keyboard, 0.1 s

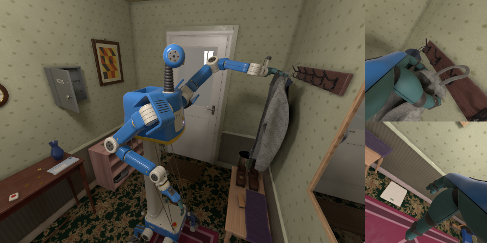R -24 799 573, -2 100 -4, 85 0 -53, 96, tips 15 -12 123, 21 106 124, 4 106 125. L 679 91 1018, 91 21 -36, -37 0 -93, 64, tips 14 -8 124, 20 -87 125, 4 -88 125. Base. Camera 1747, 1 41 91, 100 -3 0

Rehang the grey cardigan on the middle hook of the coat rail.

L> d8 w13 x15
